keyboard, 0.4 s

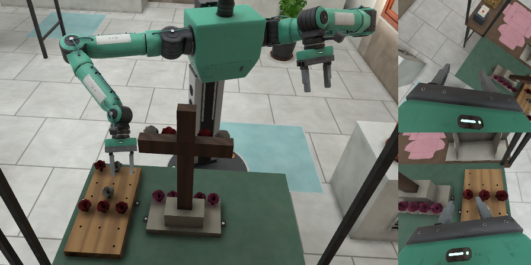R -242 867 784, 9 70 -71, -99 -4 -16, 54. L 409 542 888, 20 87 -46, -92 0 -39, 72. Base. Camera 1845, 3 65 76, 100 -4 0

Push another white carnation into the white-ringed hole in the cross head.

R> a48 f51 s1 i14 q2 j1
